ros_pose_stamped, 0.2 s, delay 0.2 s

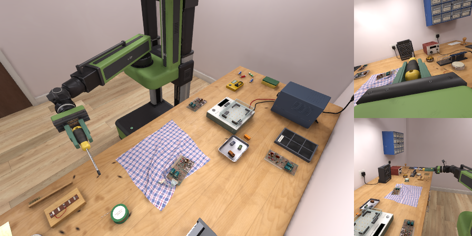R 620 458 172, 11 99 -13, 99 -11 0, 32. Camera 654 931 646, -51 -49 -70, -71 70 3
pose: {position: {x: 0.6199, y: 0.4584, z: 0.1721}, orientation: {x: -0.561, y: -0.503, z: -0.489, w: 0.439}}
gripper: {position: 0.0319}

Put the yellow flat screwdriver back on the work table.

pose: {position: {x: 0.6199, y: 0.4585, z: 0.1238}, orientation: {x: -0.561, y: -0.503, z: -0.489, w: 0.440}}
gripper: {position: 0.0000}
